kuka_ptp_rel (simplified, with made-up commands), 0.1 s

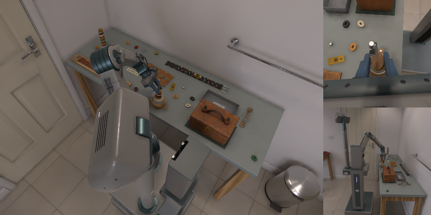R joints 16 40 -40 110 -12 56 -56, 256 -378 145, -61 -13 -78, -21 98 0, 27. Torso joints 527. Base. Camera -203 275 1118, 31 -47 -82, -81 -59 3

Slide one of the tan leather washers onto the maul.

PTP_REL {A1 -0.08, A2 -0.11, A3 -0.06, A4 0.17, A5 -0.03, A6 -0.21, A7 0.11}
GRIP(42.5)
